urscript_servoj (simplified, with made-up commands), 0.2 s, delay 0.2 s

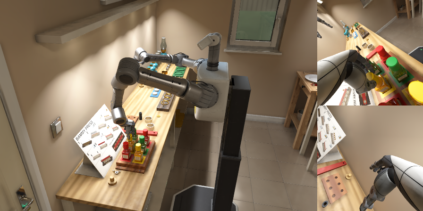R joints 48 68 -35 107 74 -67 16, 682 -335 1163, 0 0 -100, 88 48 0, 104, tips 9 -10 133, 25 112 135, 6 113 135, -11 113 131. L joints 111 42 -141 103 -156 -22 -120, 522 140 994, 1 0 -100, 5 100 0, 22, tips 15 -30 134, 26 -65 135, 6 -71 135, -11 -47 60. Torso joints 850. Base. Camera 61 1365 1915, 19 -86 -48, -98 -22 0
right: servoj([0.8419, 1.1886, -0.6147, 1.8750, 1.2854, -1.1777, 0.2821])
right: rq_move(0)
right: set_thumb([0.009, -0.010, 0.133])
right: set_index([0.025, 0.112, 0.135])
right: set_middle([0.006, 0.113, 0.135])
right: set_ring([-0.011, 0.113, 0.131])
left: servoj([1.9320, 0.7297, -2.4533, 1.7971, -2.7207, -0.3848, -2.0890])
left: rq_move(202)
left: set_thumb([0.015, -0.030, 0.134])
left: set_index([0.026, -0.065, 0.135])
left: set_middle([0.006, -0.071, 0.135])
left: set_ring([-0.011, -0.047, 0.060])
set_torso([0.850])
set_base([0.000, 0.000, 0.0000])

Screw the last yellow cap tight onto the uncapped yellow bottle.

right: servoj([0.8413, 1.1894, -0.6141, 1.8762, 1.2857, -1.1775, 0.2825])
left: servoj([1.9339, 0.7272, -2.4554, 1.7931, -2.7267, -0.3955, -2.0872])
left: rq_move(194)
left: set_thumb([0.015, -0.029, 0.134])
left: set_index([0.027, -0.068, 0.135])
left: set_middle([0.006, -0.073, 0.136])
left: set_ring([-0.011, -0.046, 0.060])
set_base([0.000, 0.000, 0.0006])
